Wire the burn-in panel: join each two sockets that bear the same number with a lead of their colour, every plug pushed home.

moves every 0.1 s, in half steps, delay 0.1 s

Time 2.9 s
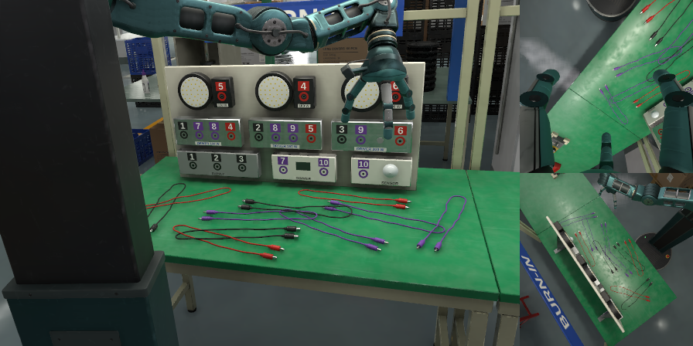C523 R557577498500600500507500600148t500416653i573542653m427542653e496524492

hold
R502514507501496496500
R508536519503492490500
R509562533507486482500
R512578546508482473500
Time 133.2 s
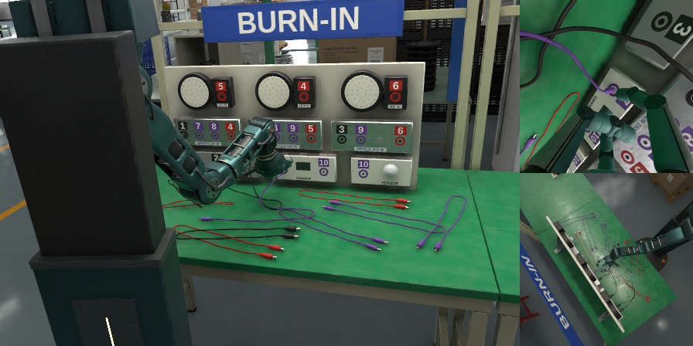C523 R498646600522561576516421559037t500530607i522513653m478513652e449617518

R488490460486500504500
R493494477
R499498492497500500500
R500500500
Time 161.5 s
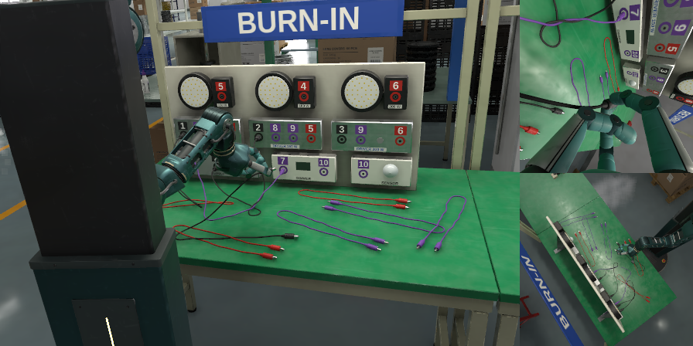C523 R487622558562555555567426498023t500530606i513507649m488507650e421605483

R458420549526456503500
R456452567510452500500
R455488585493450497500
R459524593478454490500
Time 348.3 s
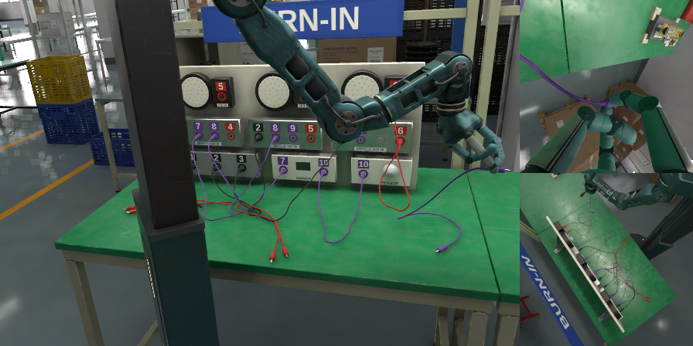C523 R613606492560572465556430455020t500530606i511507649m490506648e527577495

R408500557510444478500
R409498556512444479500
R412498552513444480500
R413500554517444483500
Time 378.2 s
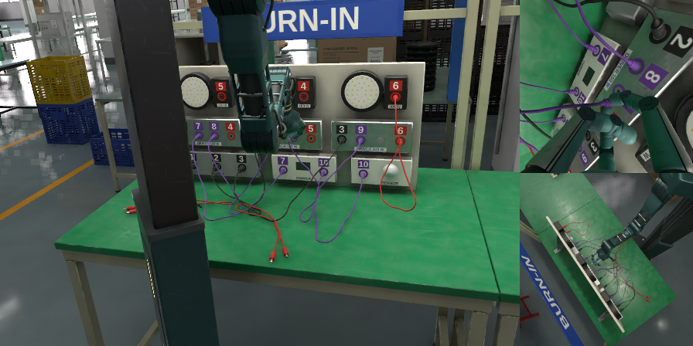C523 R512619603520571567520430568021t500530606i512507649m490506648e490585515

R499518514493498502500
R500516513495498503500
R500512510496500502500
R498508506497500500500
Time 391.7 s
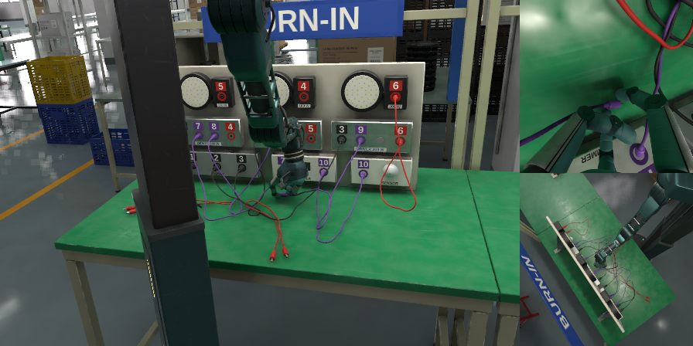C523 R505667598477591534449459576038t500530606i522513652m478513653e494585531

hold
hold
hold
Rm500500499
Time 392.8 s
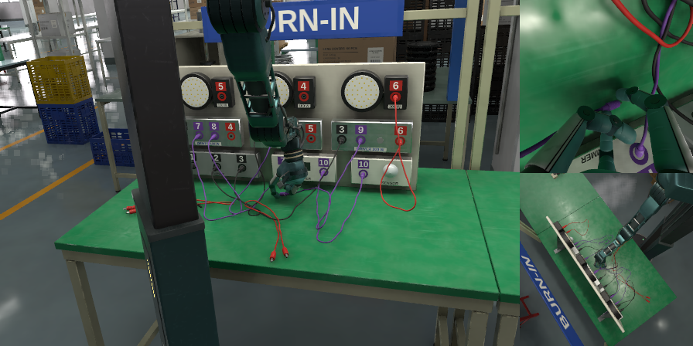C523 R505667598477591534450459577037t500530606i522513652m478513653e494584531

hold
Ri491495500m508495500
Ri480488492m520489492
Ri478487487m522487487
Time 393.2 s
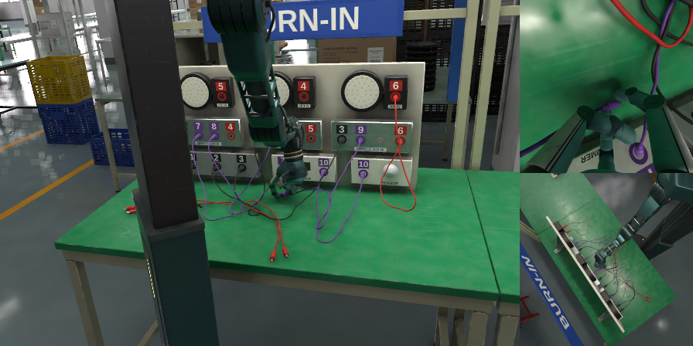C523 R505667598477591534450459577032t500530606i518510652m482511653e494585531

Ri479488485m522488485
Ri479488485m521488485
Ri479488484m521488484
hold
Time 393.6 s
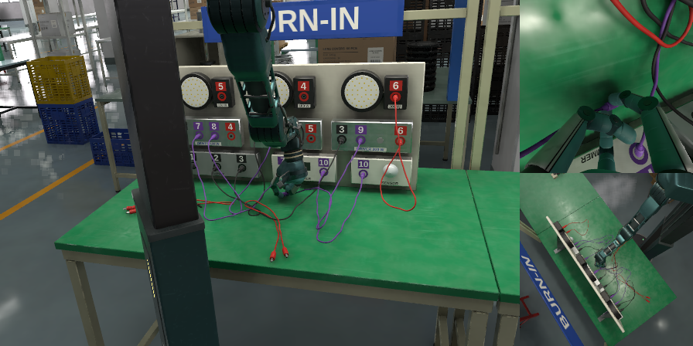C523 R505667598477591534450459577021t500530606i511506649m489507649e494585531

hold
hold
R500486500
R500472500
R500452500
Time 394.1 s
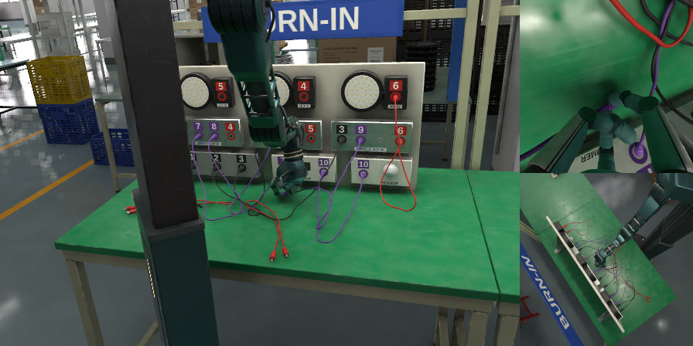C523 R505665598477591534451459577021t500530606i511506648m489507649e494585530

R500438500
R500456500
hold
R500498500
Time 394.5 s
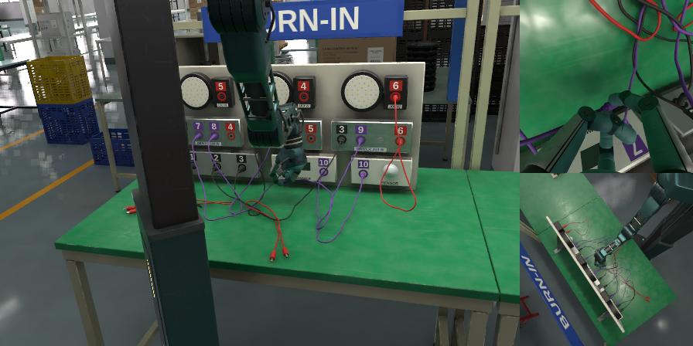C523 R505656598477591534450459577021t500530606i511506648m489507649e493586528

hold
R500500500
R500500500
R500490500e500492497
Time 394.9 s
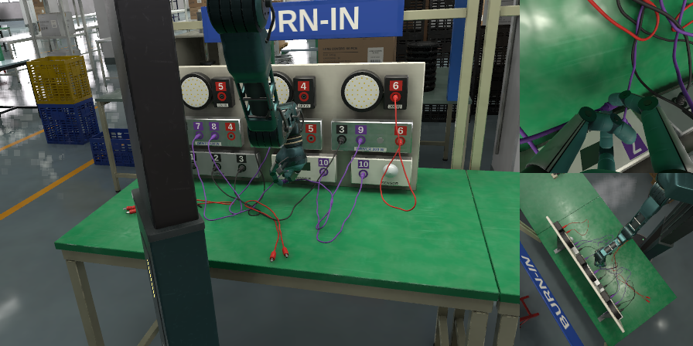C523 R505656598477591534450459577021t500530606i511506648m489507649e493586528

R500474500e500476497
R500464500e500464497
R500466500e501462498
R500478500e501476498
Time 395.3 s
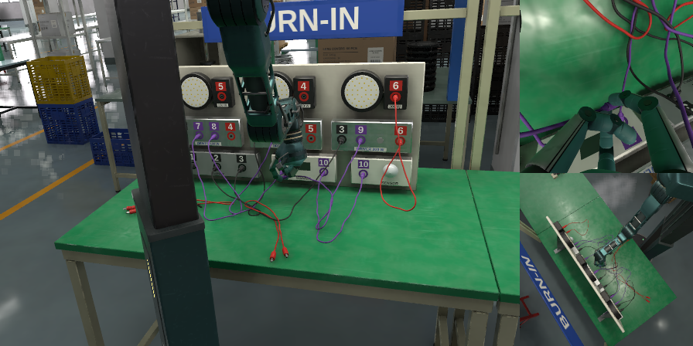C523 R505650598477591534450459577021t500530606i511506648m489507649e493580528

R500492500e500490497
hold
hold
hold
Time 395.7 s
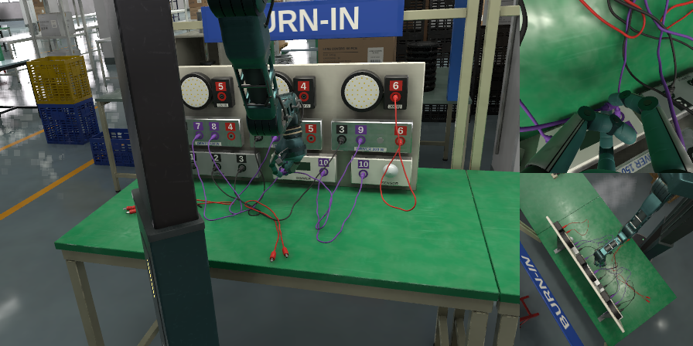C523 R504648598477591534450459577021t500530606i511506648m489507649e493579528

hold
R501484496506512502500
R505468491511526506500
R506454487515540507500
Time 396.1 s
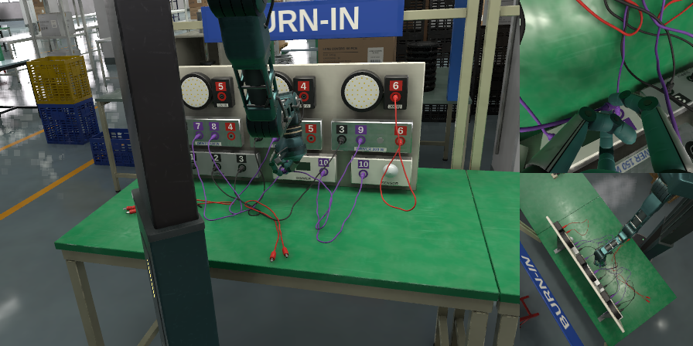C523 R505645597479589540458455579021t500530606i511506648m489507649e493581524

R507444485518548507500
R505440484521550506500
R506440487522550505500
R506442489520552503500
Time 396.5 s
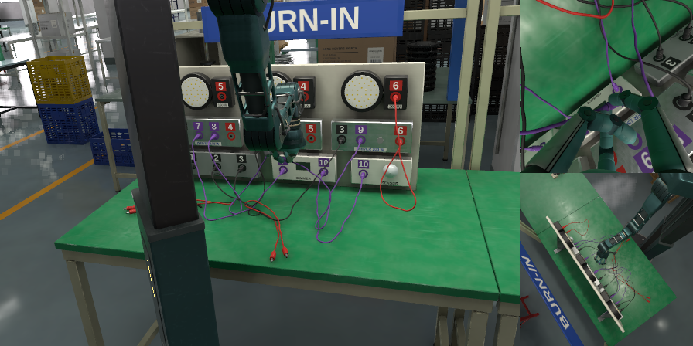C523 R507632595493582557490442581021t500530606i511506648m489507649e491585513

R507442495522550502500
R509446508521546499500
R511454519517542498500
R513468531511528499500
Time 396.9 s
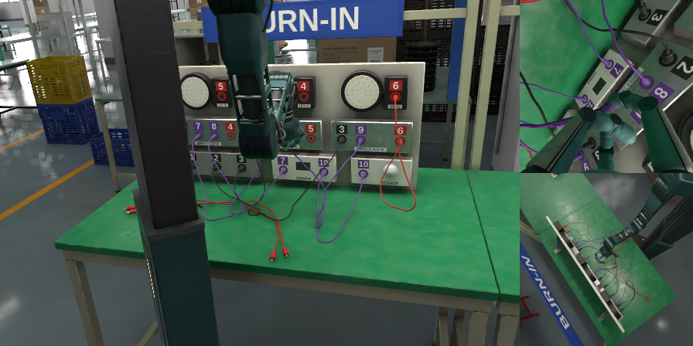C523 R509621596515573567516431571021t500530606i511506648m489507649e489587509

R513484538506514499500
R511496532
R507500521
hold
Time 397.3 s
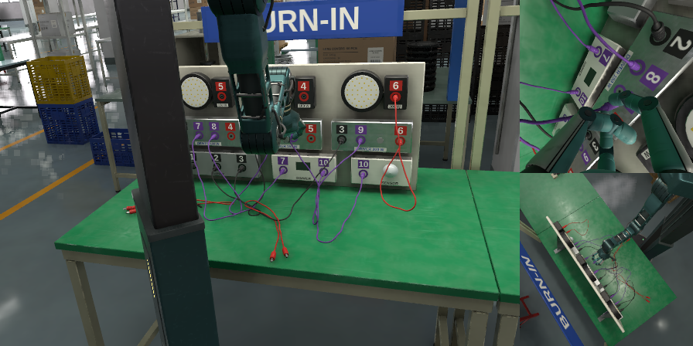C523 R511619602520571568520430568021t500530606i511506648m489507649e490585514

hold
hold
hold
hold
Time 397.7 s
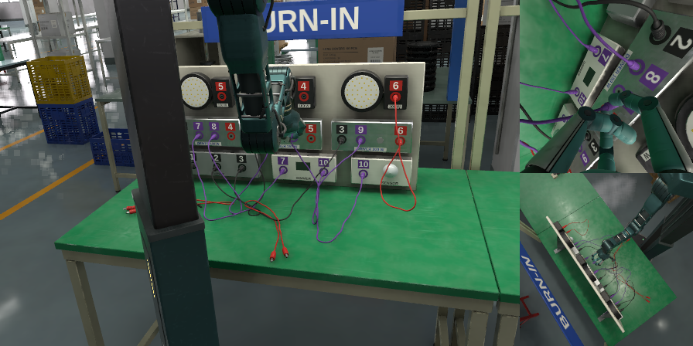C523 R511619602520571568520430568021t500530606i511506648m489507649e490585514

hold
R498510506501504498500
R497520510503506500500
R494524513503506500500
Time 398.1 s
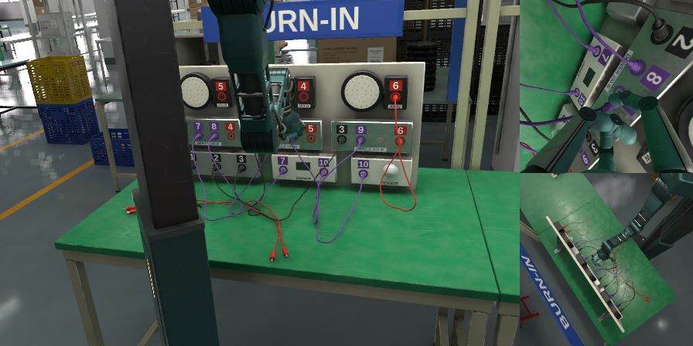C523 R511621604521570568522429567021t500530606i511506648m489507649e489585514

R497522513503506500500
R498516512502506501500
R499510507500504500500
R499504504
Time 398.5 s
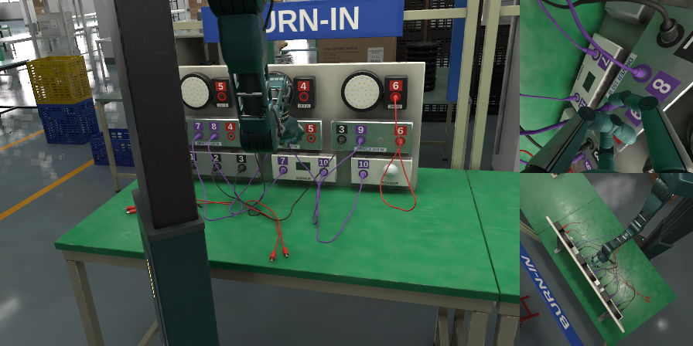C523 R511624606524570568524428565021t500530606i511506648m489507649e489585515

R502500504
R502500504
R502500507
R501500508
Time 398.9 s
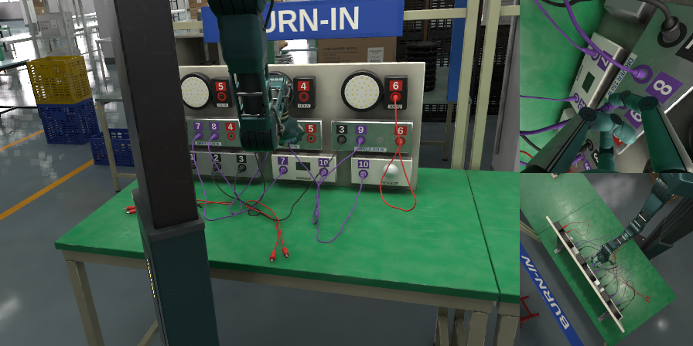C523 R511625607524570568524428565021t500530606i511506648m489507649e489585516

R502498510
R504498508
R504500508
hold
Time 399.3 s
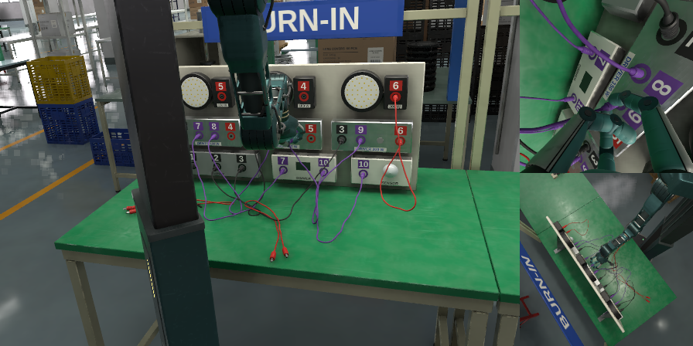C523 R512624609524570567524428565021t500530606i511506648m489506649e489584517

R501500506
hold
hold
hold
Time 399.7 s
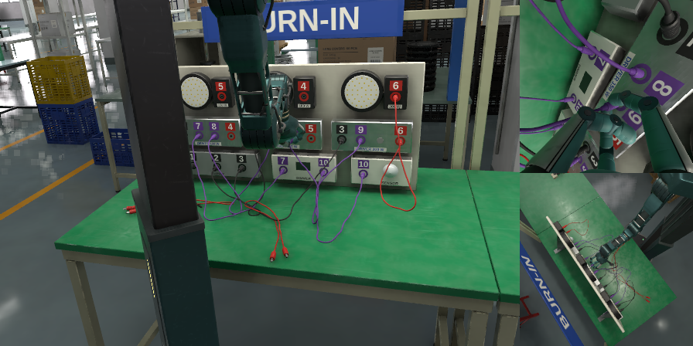C523 R512625609524570567524428565021t500530606i511506648m489506649e490584518

hold
hold
R501498506
R502498507
hold
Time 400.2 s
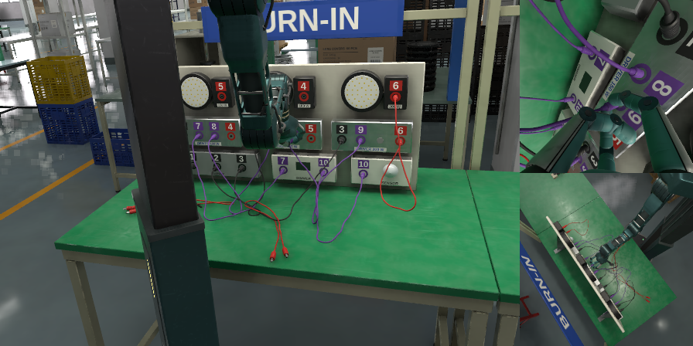C523 R512625609524570567524428565021t500530606i511506648m489506649e490584518

R502500510
hold
hold
hold
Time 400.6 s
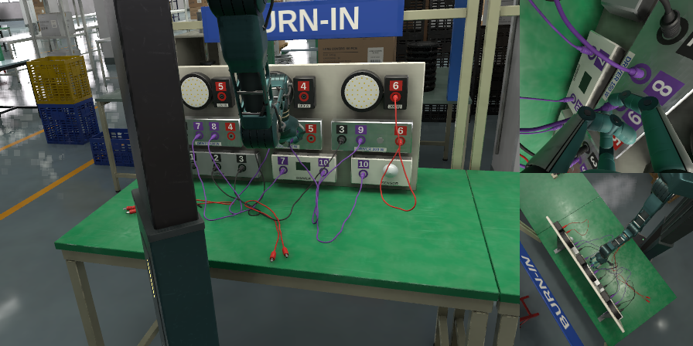C523 R512625609524570567524428566021t500530606i511506648m489506648e490584519

R502500510503500500500
R503500512506500499500
R505500517506500499500
R507500521
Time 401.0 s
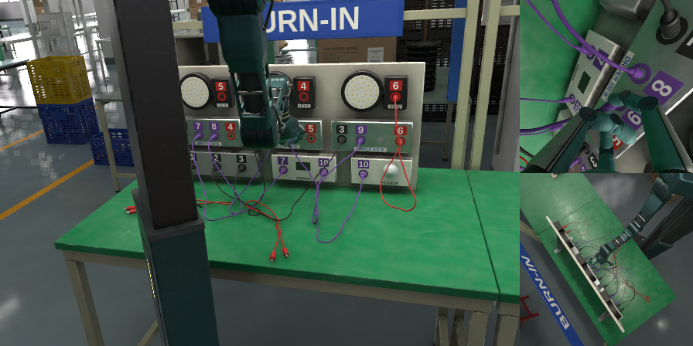C523 R512625610524568569524427564020t500530606i511506648m489506648e490584518

R508500525
R509498527
R509496530
R509496533
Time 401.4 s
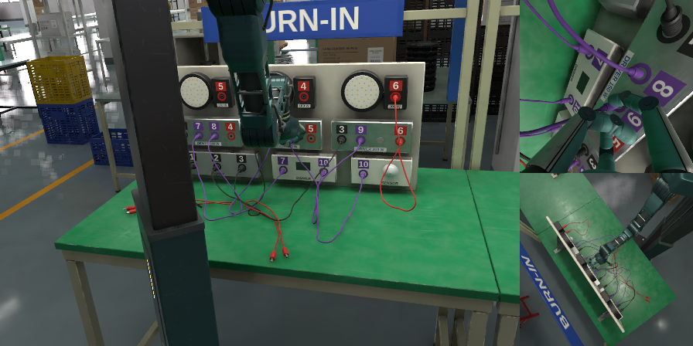C523 R512625611524569569524427564020t500530606i510506647m489507648e490583520

R509498533
hold
hold
hold
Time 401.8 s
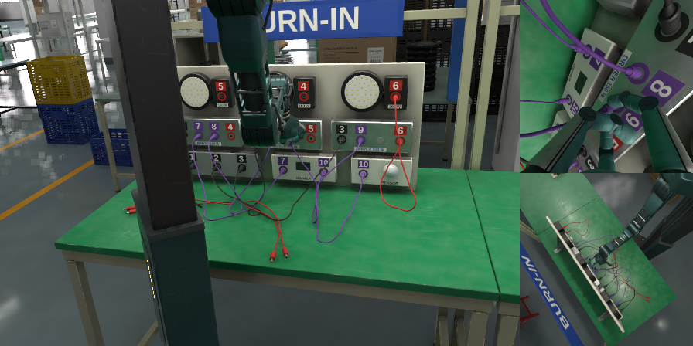C523 R512625612524568569524427564020t500530606i509505646m488507648e490583521

hold
R506498515
R502498507
R500500503
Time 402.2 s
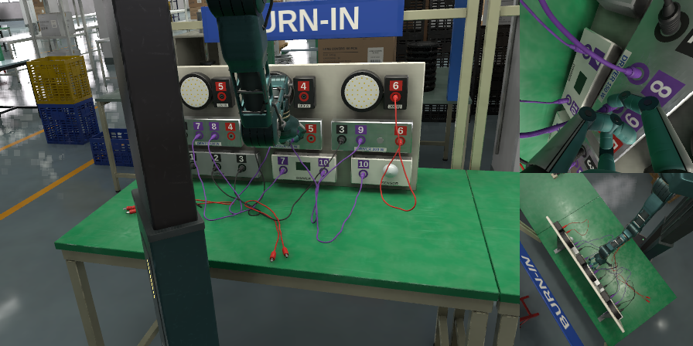C523 R512625612524568569524427564020t500530606i509505646m488507648e490583520

R500500500
R500500497
R500500497
hold
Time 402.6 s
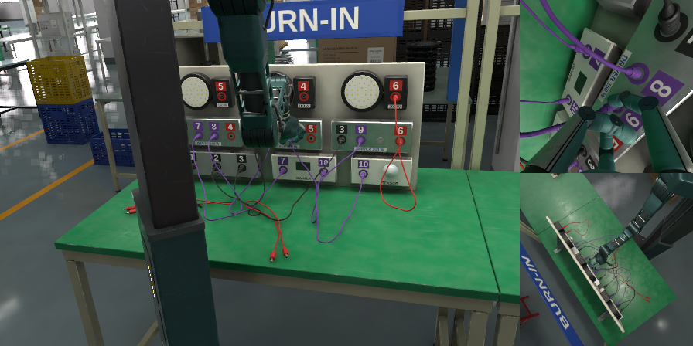C523 R512625612524568569524426563021t500530606i510506647m488507648e490584519

hold
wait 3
Ri510506498m490506498
hold
Ri511506498m489506498
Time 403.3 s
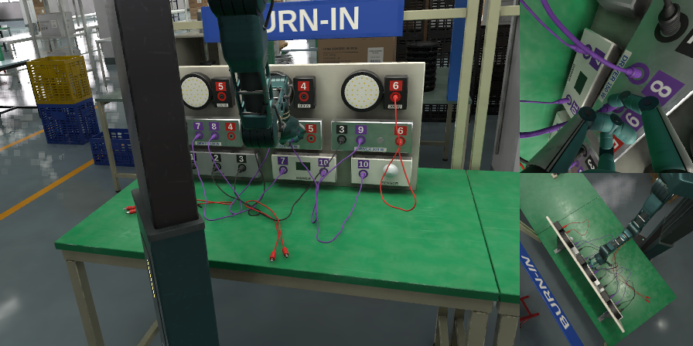C523 R512625611524568569524427564025t500530606i512507645m485509647e490584519

Ri514508501m489506501
Ri506504505m496502504
Ri500500505m501499505
Ri496498504
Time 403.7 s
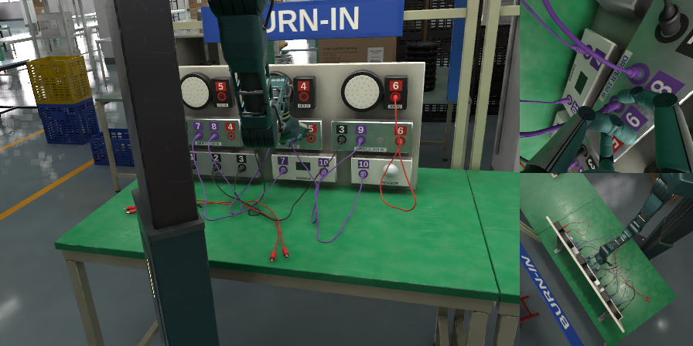C523 R512625611524568569524427563043t500530606i525514646m474515648e490584519

R500500500i497498503m503498502
Ri499499503m502499501
hold
hold
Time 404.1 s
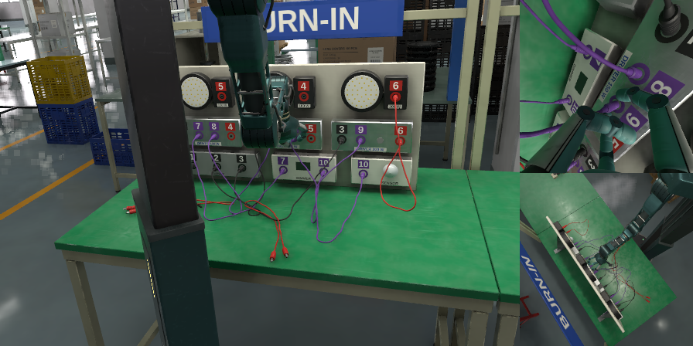C523 R512625611524568569524426563038t500530606i522513652m478513652e490584519

Ri500500501
R500496497
R495480483i501501501
R489464463
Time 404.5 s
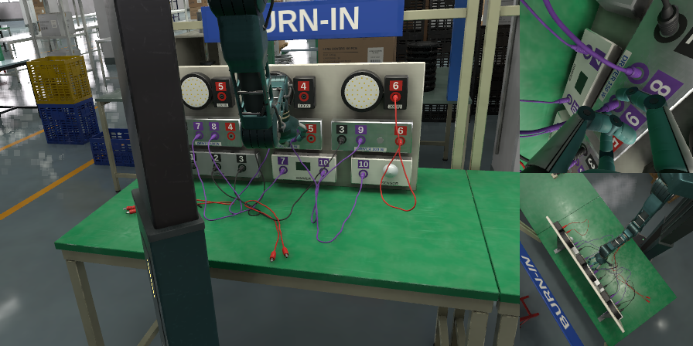C523 R512623610524568569524426563038t500530606i522513653m478513652e490584517

R478458434
R468462415501496498500i500500499
R442472422504482501500
R419480441507468503500
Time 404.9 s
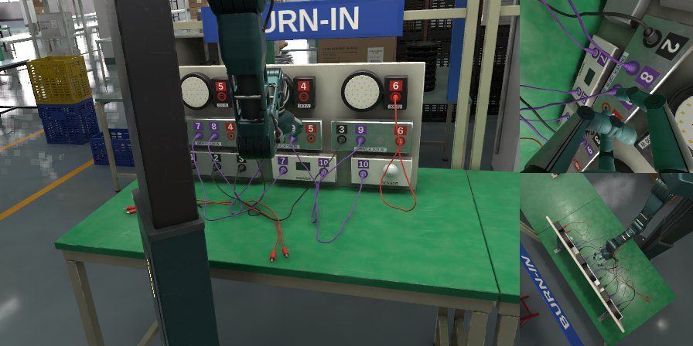C523 R506616597523567570522426563038t500530606i522513653m478513652e487587508

R404484464508458506500
R398488480509452508500
R396488489509448508500
R396488489508448509500
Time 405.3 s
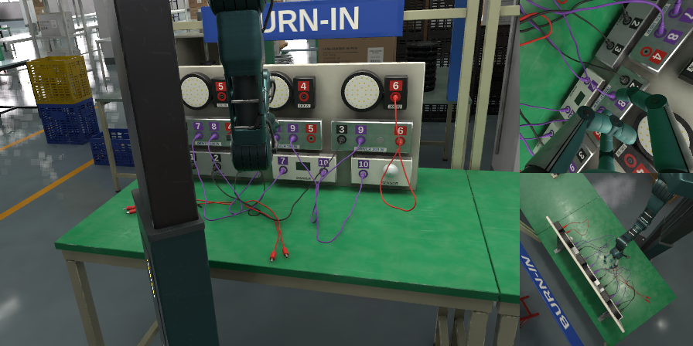C523 R482612589492562578503422563038t500530606i522513652m478513652e484589495

R395486490508448509500
R395488490507448511500
R397488491506448512500
R398488493506448512500
